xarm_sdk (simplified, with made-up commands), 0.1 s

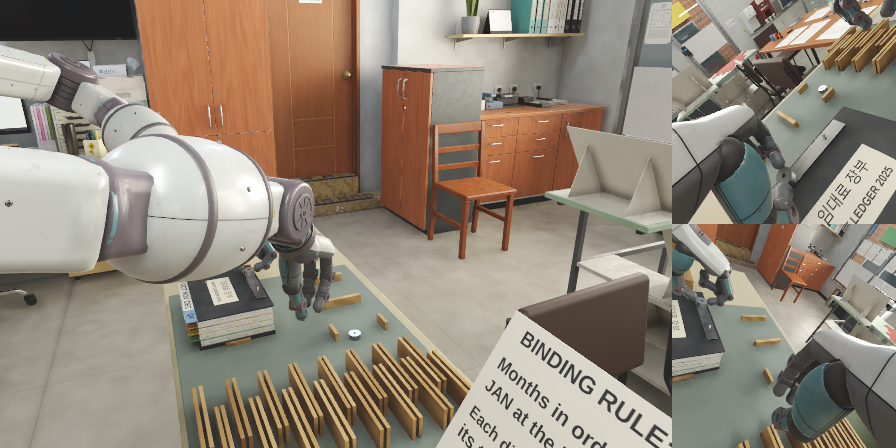R 712 145 937, -3 6 -100, 48 87 3, 14, tips 21 41 153, 33 75 154, 9 75 154. L 571 420 873, 5 1 -100, -100 0 -5, 11, tips 24 -35 133, 26 -77 135, 9 -56 79. Base. Camera 751 -589 1351, 2 94 -34, 100 -2 -2
right.set_servo_cartesian([711.6, 145.2, 936.6, 178.0, -3.4, 151.1])
right.set_gripper_position(97)
right.move_thumb(21.1, 41.2, 152.7)
right.move_index(33.2, 75.4, 154.3)
right.move_middle(8.7, 75.0, 154.5)
left.set_servo_cartesian([571.5, 420.2, 872.6, -177.1, 0.4, -90.2])
left.set_gripper_position(78)
left.move_thumb(23.9, -35.1, 133.0)
left.move_index(26.3, -77.0, 135.4)
left.move_middle(8.6, -55.7, 79.0)
base.move(0.0, 0.0, 0.0)

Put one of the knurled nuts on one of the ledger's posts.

right.set_servo_cartesian([711.5, 145.2, 936.5, 178.0, -3.4, 151.1])
right.move_index(33.2, 75.6, 154.4)
right.move_middle(8.7, 75.3, 154.4)
left.set_servo_cartesian([568.3, 419.7, 880.7, -177.8, 0.2, -90.2])
left.set_gripper_position(119)
left.move_thumb(23.9, -29.5, 133.1)
left.move_index(25.8, -83.1, 135.0)
left.move_middle(8.6, -55.2, 81.5)
base.move(-0.1, 0.0, 0.0)
